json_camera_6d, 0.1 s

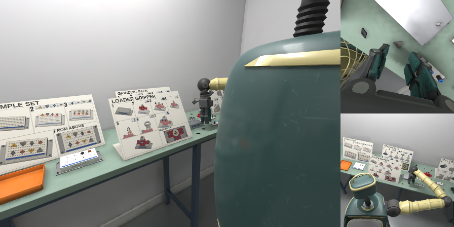R 240 42 1015, 10 97 21, 52 -23 82, 45. Base. Camera 1276, -2 -96 -28
{"arm": {"position": [0.240, 0.042, 1.015], "rotation": [-0.847, -0.027, 0.530, 0.521, -0.234, 0.821], "gripper": 0.045}, "base": [0.000, 0.000, 0.000]}

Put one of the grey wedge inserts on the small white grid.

{"arm": {"position": [0.240, 0.055, 1.021], "rotation": [-0.844, -0.030, 0.536, 0.527, -0.242, 0.815], "gripper": 0.045}, "base": [0.000, 0.000, 0.000]}
